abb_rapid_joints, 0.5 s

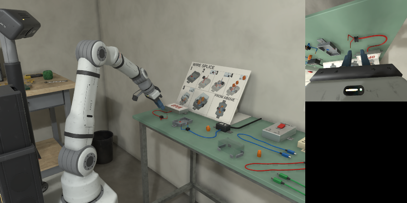R joints -25 14 107 -32 34 55, 611 180 72, 55 -8 -83, 14 99 0, 26. Torso joints 288. Base. Camera -229 -873 534, 57 76 -31, 80 -60 -3
MoveAbsJ [-24.6,14.4,106.6,-31.7,34.1,55.4], vmax, fine, tool0;
g_MoveTo 26.4;
Set_torso [287.7];
Set_base [0.0,0.0,0.0];

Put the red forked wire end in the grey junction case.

MoveAbsJ [-24.3,17.4,109.3,-35.8,28.0,59.8], vmax, fine, tool0;
